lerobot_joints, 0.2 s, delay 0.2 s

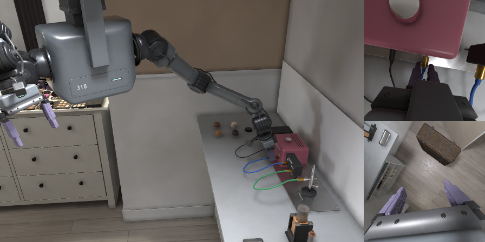R joints -4 119 33 139 -65 31 -36, 357 -277 538, 23 17 -96, 30 -95 -10, 94. L joints -16 47 21 65 -44 -40 90, 301 727 53, 16 31 -94, 88 -47 -1, 20. Torso joints 684. Base. Camera 1224 -345 962, -76 46 -46, 53 85 -3
{"right_j1.pos": -4.5, "right_j2.pos": 119.0, "right_j3.pos": 32.9, "right_j4.pos": 138.5, "right_j5.pos": -65.4, "right_j6.pos": 30.7, "right_j7.pos": -36.0, "right_grip.pos": 100, "left_j1.pos": -16.2, "left_j2.pos": 46.7, "left_j3.pos": 21.4, "left_j4.pos": 65.4, "left_j5.pos": -44.1, "left_j6.pos": -39.7, "left_j7.pos": 89.7, "left_grip.pos": 21, "t1.pos": 683.5, "forward.pos": 0.0, "left.pos": 0.0, "turn_left.pos": 0.0}

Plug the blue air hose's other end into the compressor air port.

{"right_j1.pos": -4.4, "right_j2.pos": 119.0, "right_j3.pos": 32.9, "right_j4.pos": 138.6, "right_j5.pos": -65.5, "right_j6.pos": 30.6, "right_j7.pos": -36.0, "right_grip.pos": 100, "left_j1.pos": -18.5, "left_j2.pos": 45.9, "left_j3.pos": 22.4, "left_j4.pos": 68.1, "left_j5.pos": -44.2, "left_j6.pos": -40.3, "left_j7.pos": 90.9, "left_grip.pos": 21, "t1.pos": 683.8, "forward.pos": 0.0, "left.pos": 0.1, "turn_left.pos": 0.0}
